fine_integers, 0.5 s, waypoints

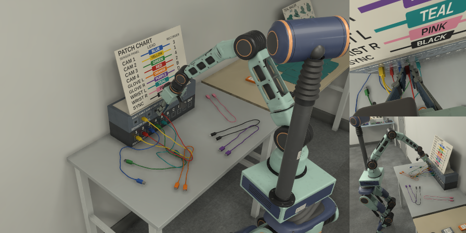R 650 195 149, 48 14 -87, 27 -96 -1, 14. Base. Camera -663 936 1149, 70 -44 -57, -53 -85 0
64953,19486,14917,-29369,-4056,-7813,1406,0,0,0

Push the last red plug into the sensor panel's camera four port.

66049,19771,14773,-29376,-4047,-7799,0,10,4,0
